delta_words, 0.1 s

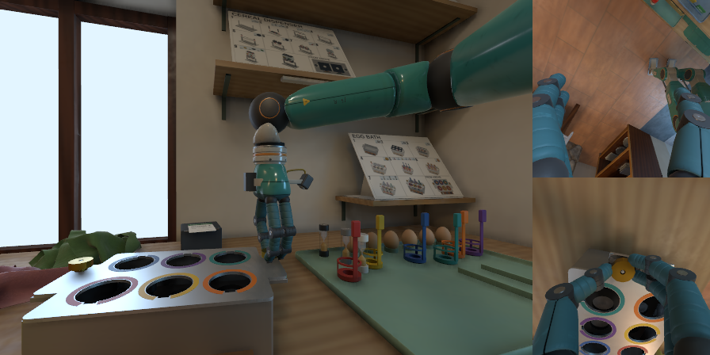R 7 124 387, 0 100 0, 40 0 -92, 19, tips 0 -18 145, 12 16 146, -12 20 146. L -429 -11 -330, 0 100 0, 70 0 72, 126, tips 0 75 145, 12 -74 147, -12 -74 147. Base. Head -46 0. Camera 231, 0 0 100, 100 0 0

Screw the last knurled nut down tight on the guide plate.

R cw 15 close 15t500519492i500488495m500483494 L right 0 B500500500
